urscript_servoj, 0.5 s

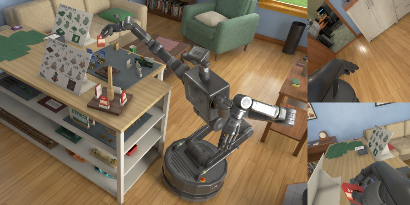R joints 155 84 -95 80 52 -85 88, 495 -691 310, 73 -2 -68, 1 -100 4, 7, tips 15 36 124, 24 58 125, 6 58 125, -10 42 56, -22 42 51. L joints 87 127 -29 137 104 -87 50, 277 428 173, 0 0 -100, -86 -50 0, 96, tips 15 12 123, 21 -106 124, 4 -106 125, -13 -107 122, -28 -104 102. Torso joints 113. Base. Camera 1164 1124 1183, -43 -67 -60, -87 49 7
servoj([2.7117, 1.4581, -1.6514, 1.4040, 0.9146, -1.4813, 1.5277]) # right
rq_move(235) # right
set_thumb([0.015, 0.036, 0.124]) # right
set_index([0.024, 0.058, 0.125]) # right
set_middle([0.006, 0.058, 0.125]) # right
set_ring([-0.010, 0.042, 0.056]) # right
set_little([-0.022, 0.042, 0.051]) # right
servoj([1.5207, 2.2105, -0.5011, 2.3878, 1.8150, -1.5117, 0.8793]) # left
rq_move(0) # left
set_thumb([0.015, 0.012, 0.123]) # left
set_index([0.021, -0.106, 0.124]) # left
set_middle([0.004, -0.106, 0.125]) # left
set_ring([-0.013, -0.107, 0.122]) # left
set_little([-0.028, -0.104, 0.102]) # left
set_torso([0.113])
set_base([0.000, 0.000, 0.0000])

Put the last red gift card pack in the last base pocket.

servoj([2.7288, 1.4453, -1.5564, 1.3332, 1.2216, -1.4320, 1.1885]) # right
rq_move(255) # right
set_thumb([0.016, 0.047, 0.121]) # right
set_index([0.023, 0.053, 0.124]) # right
set_middle([0.006, 0.052, 0.123]) # right
set_ring([-0.011, 0.043, 0.056]) # right
set_little([-0.021, 0.041, 0.051]) # right
